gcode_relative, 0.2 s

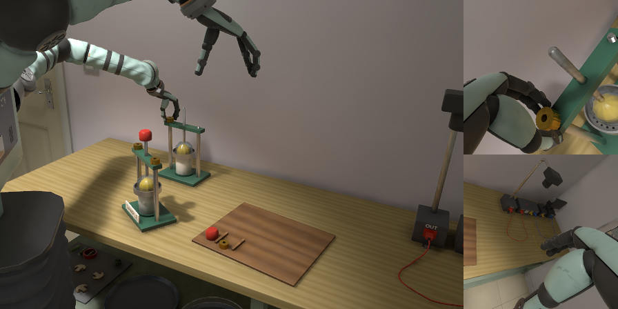R 508 -109 559, 0 0 -100, 100 0 0, 81, tips 13 -10 103, 18 89 104, 3 90 105. L 439 637 224, -1 -1 -100, -79 -62 1, 30, tips 13 -18 104, 21 -59 106, 6 -60 105. Base. Camera 368 -883 723, 18 90 -39, 98 -18 4

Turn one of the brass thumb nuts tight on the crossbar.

T1 G91 G1 X0.2 Y0.3 Z0.0
T2 G91 G1 X0.0 Y0.8 Z0.5 A0.3 B0.0 C23.0 S30.4
T2 M100 (index) -1.0 -1.4 0.0
